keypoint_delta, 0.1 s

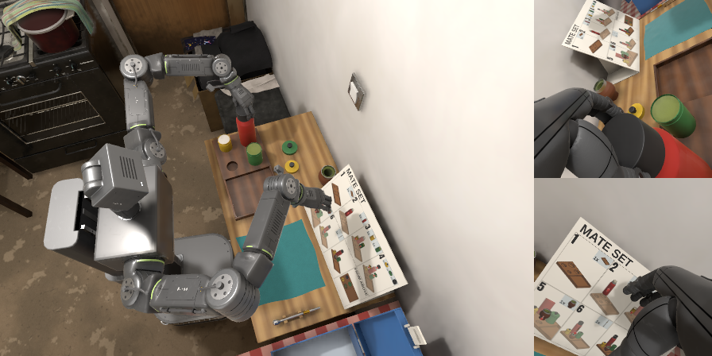R 96 985 399, 0 100 0, 99 0 14, 81, tips 13 -10 103, 18 89 104, 3 90 105, -11 90 102, -24 88 86. L -133 1073 820, 1 100 0, -72 1 69, 50, tips 13 -7 104, 20 -70 105, 6 -69 105, -9 -36 47, -18 -36 43. Base. Camera 1300, -4 90 44, 100 4 0

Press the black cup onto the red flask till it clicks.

R501500503500500498500500498 L500494501510500490488501510t506444474i497532491m499528490r500501500l500500500
